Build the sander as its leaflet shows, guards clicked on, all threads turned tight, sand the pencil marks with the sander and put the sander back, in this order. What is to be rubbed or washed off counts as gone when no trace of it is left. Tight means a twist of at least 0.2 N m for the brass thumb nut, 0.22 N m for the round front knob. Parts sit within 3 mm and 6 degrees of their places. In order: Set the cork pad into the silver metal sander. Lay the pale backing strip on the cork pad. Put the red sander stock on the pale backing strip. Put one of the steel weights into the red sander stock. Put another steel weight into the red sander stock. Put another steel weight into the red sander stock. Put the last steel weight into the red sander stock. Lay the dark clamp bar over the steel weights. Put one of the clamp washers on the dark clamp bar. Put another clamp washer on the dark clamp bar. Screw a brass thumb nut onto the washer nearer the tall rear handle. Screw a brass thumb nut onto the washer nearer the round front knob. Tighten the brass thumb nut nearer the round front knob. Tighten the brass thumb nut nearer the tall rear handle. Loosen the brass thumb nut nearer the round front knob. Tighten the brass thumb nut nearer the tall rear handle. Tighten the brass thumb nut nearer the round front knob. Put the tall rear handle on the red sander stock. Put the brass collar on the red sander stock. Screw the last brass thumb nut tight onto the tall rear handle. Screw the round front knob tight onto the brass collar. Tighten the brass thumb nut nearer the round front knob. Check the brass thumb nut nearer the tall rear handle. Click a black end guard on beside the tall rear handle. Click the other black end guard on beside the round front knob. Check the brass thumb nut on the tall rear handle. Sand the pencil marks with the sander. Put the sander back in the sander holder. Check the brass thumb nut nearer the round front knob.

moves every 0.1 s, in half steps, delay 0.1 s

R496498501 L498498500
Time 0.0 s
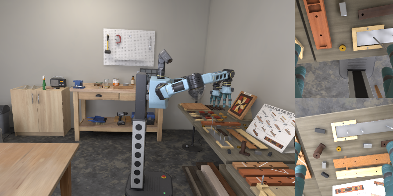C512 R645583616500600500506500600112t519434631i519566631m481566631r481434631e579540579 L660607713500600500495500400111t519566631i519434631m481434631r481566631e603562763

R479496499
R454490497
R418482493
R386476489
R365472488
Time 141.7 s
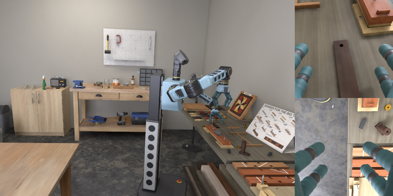C512 R629577588500600500600500507050t519467631i519533631m481533631r481467631e570547547 L676651728492563423400497509091t519553631i519446631m481446632r481553631e613580784

L515482502598484494500t500489494i500511497m500510498r500489495
L494486493600484496500t500486486i500511490m500511492r500488488
L478492487598484496500t500484483i500514484m500512486r500483482
L472498486585484495500t500487486i500515484m500516483
L474504488567488496500t500495494i500512487m500513486r500490489
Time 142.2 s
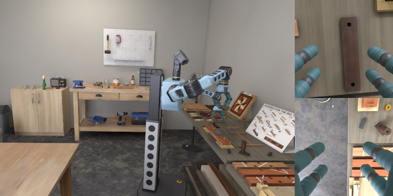C512 R629577588500600500600500507050t519467631i519533631m481533631r481467631e570547547 L676650729497597476400497498051t518531616i519464621m481462623r481534619e616577782

L482506492545492497500t500498497i500505494m500505494r500496495
L488506495i500503497m500504496
Lt500497499i500502500m500502500r500497500
Lt500494497i500510496m500510495r500491496
Lt500498499i500503499m500502499r500497499
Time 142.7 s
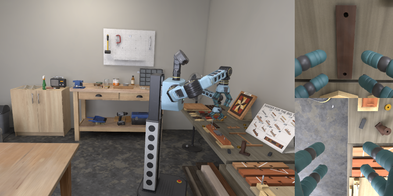C512 R629577588500600500600500507050t519467631i519533631m481533631r481467631e570547547 L674651728500600500400500492037t519526611i519473612m481473613r481526612e620579780

Lt500496498i500507497m500506497r500494497
Lt500503501i500496500m500496500r500505501
Lt500503501
Li500495501
L496500501
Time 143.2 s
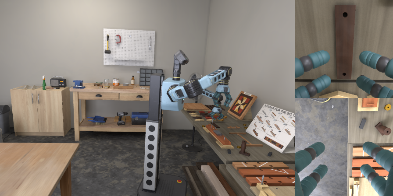C512 R629577588500600500600500507050t519467631i519533631m481533631r481467631e569547547 L673651728500600501400500492035t519526611i519475611m481474611r481526611e620579780

hold
hold
hold
L496520501
L496542501
L496558501
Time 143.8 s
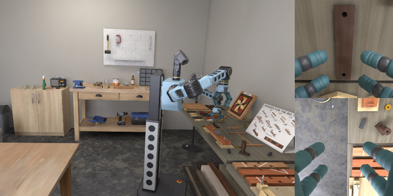C512 R629577588500600500600500507050t519467631i519533631m481533631r481467631e570547547 L673653728499600501400499492037t519527611i519474611m481473611r481527611e620580780

L498560500500502498500e510514489
L498554500e508510492
L498546500
L498530500
hold
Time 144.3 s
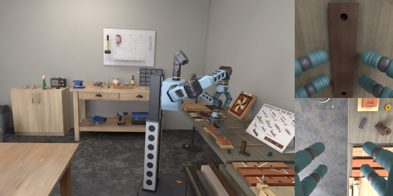C512 R629577588500600500600500507050t519467631i519533631m481533631r481467631e570547547 L673664728500600500400500493037t519527611i519474611m481473611r481527611e621582778

hold
hold
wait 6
L498502500
L498506500
L498508500
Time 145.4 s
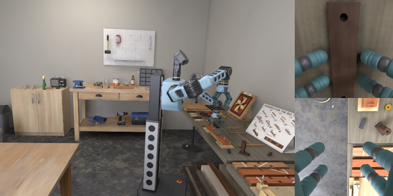C512 R629577588500600500600500507050t519467631i519533631m481533631r481467631e570547547 L673665728500600500400500493037t519527611i519474611m481473611r481527611e621582778

L500508500
L500508500
L498508499
L498498500
Li500499501
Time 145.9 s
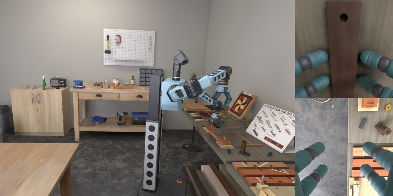C512 R629577588500600500600500507050t519467631i519533631m481533631r481467631e570547547 L673666728500600500400500493036t519526611i519474611m481473611r481526611e622583777

Lt500501501r500501501
hold
hold
hold
Lt500497498i500502498m500503498r500497498
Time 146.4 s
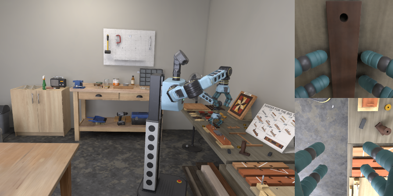C512 R629577588500600500600500507050t519467631i519533631m481533631r481467631e570547547 L673666728500600500400500493037t519527611i519473611m481473611r481527611e621583778

L500502498
Lm500503498
Lt500497499i500503499m500504499r500497499
L498500500t500496499i500504499m500505499r500497499
Lt500495500m500505500r500496500
Lt500499500i500505500m500499500
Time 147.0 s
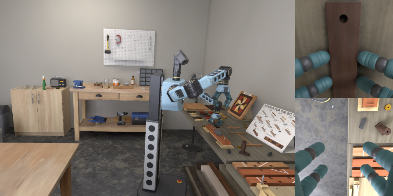C512 R629577588500600500600500507050t519467631i519533631m481533631r481467631e570547547 L673666728500600500400500493028t519522609i519477609m481478609r481523610e622583777

Lt500498499i500504498m500503498r500496498
Lt500495496i500509495m500509495r500491494
Lt500491494i500513491m500514491r500487491
Lm500513493
Lt500495497i500509495m500508496r500492496
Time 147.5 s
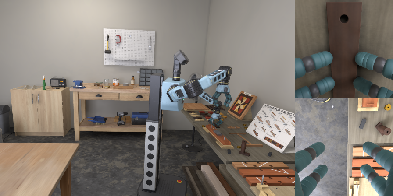C512 R629577588500600500600500507050t519467631i519533631m481533631r481467631e570547547 L673665728500600500400500493020t519519607i519482607m481482607r481519607e622583778

Lt500495498i500507497m500508496r500492496
Li500508496m500509496r500491496
Lt500494497m500510495r500490495
Li500509495
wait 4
L498490500
L498478500
L498466500
L498464500
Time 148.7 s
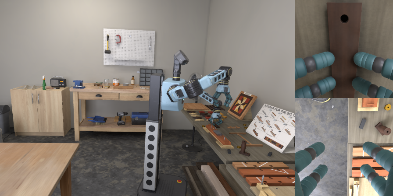C512 R630578588500600500600500507050t519467631i519533631m481533631r481467631e570547547 L673663728500600500400500493020t519518607i519482607m481482608r481519608e621582778

L496472501
Lm500511493r500490494
hold
hold
hold
hold
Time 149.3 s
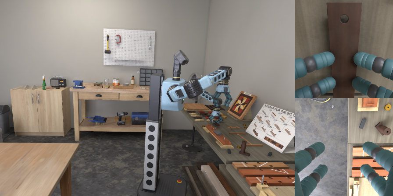C512 R629577588500600500600500507050t519467631i519533631m481533631r481467631e570547547 L673660728500600500400500493020t519518607i519482607m481482608r481519608e621581779

L498468499
L499436496
L501396479
L502376456
L505384412
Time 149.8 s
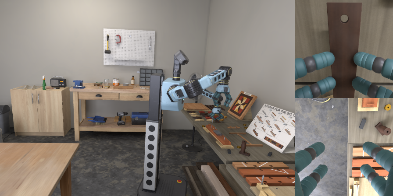C512 R629577588500600500600500507050t519467631i519533631m481533631r481467631e570547547 L673647726501600500400501493020t519518607i519482607m481482608r481519608e620578780

L506410373e573500437
L506444342e592508407
L504470326
L497484320
L484492319
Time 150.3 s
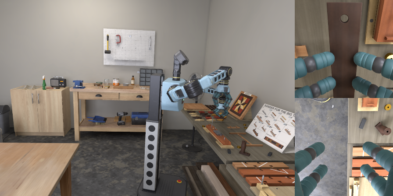C512 R629577588500600500600500507050t519467631i519533631m481533631r481467631e570547547 L675635697500600501400500493020t519518607i519482607m481482608r481519608e636579763

L472496319500500498500
L460498322
L450500325500500498500e538510355
L445504328500500498500e526506354
L446522347
